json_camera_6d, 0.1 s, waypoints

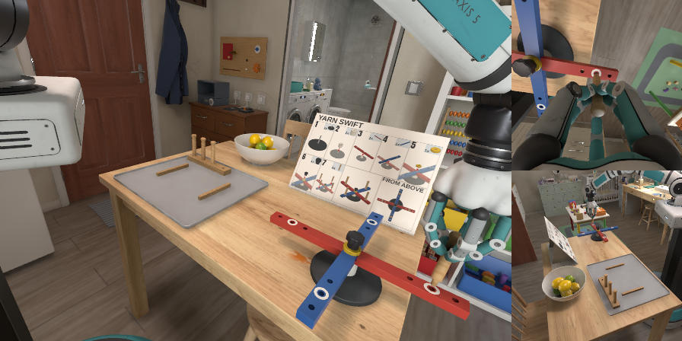R 324 129 413, -6 93 37, 17 37 -91, 11, tips 0 -11 147, 12 -4 146, 8 12 147, -9 12 147, -13 -3 146. Base. Camera 1175, 8 -91 -40
{"arm": {"position": [0.324, 0.129, 0.413], "rotation": [0.984, -0.004, 0.176, 0.165, 0.372, -0.913], "gripper": 0.011, "thumb": [0.000, -0.011, 0.147], "index": [0.012, -0.004, 0.146], "middle": [0.008, 0.012, 0.147], "ring": [-0.009, 0.012, 0.147], "little": [-0.013, -0.003, 0.146]}, "base": [0.000, 0.000, 0.000]}

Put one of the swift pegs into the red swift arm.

{"arm": {"position": [0.324, 0.137, 0.414], "rotation": [0.984, -0.005, 0.176, 0.164, 0.385, -0.908], "gripper": 0.000, "thumb": [0.000, 0.005, 0.138], "index": [-0.009, 0.004, 0.130], "middle": [-0.006, -0.008, 0.131], "ring": [0.006, -0.009, 0.130], "little": [0.006, 0.004, 0.133]}, "base": [0.000, 0.000, 0.000]}
